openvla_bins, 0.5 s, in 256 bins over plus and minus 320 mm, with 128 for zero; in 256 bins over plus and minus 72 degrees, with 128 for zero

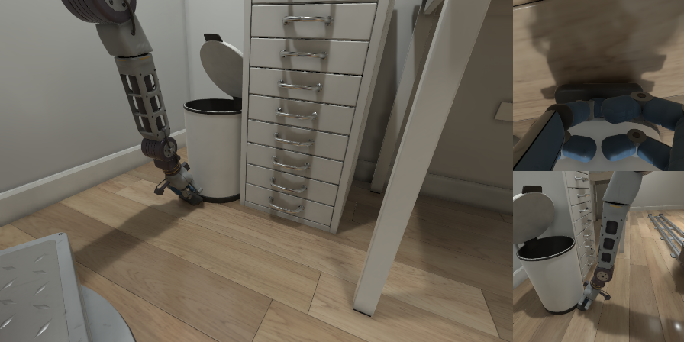R -250 91 940, 15 64 75, -83 -34 45, 0, tips 0 4 144, 18 11 108, -18 11 109, -18 -11 108. Base. Camera 532, 5 -90 -43

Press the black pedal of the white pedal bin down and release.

128 129 128 128 128 128 1 128 126 129 128 128 128 128 128 128 128 128 128 128 128 128
